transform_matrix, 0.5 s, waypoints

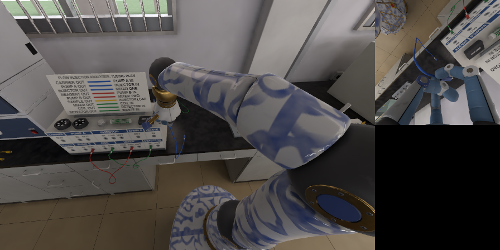R 394 192 360, 28 8 -96, 91 29 29, 14, tips 0 28 101, 8 -1 128, -8 0 129. Base. Head -5 47. Camera 19 144 748, 68 -6 -73, -9 -100 0
matrix: -0.297 0.913 0.278 0.394 0.955 0.285 0.083 0.192 -0.003 0.290 -0.957 0.360; gripper: 0.014; thumb: 0.000 0.028 0.101; index: 0.008 -0.001 0.128; middle: -0.008 0.000 0.129
base: 0.000 0.000 0.000
head: -0.086 0.821

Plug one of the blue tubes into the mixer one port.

matrix: -0.170 0.906 0.387 0.414 0.985 0.160 0.056 0.345 -0.011 0.391 -0.921 0.235; gripper: 0.011; thumb: 0.000 0.028 0.102; index: -0.006 -0.001 0.118; middle: 0.005 -0.002 0.121
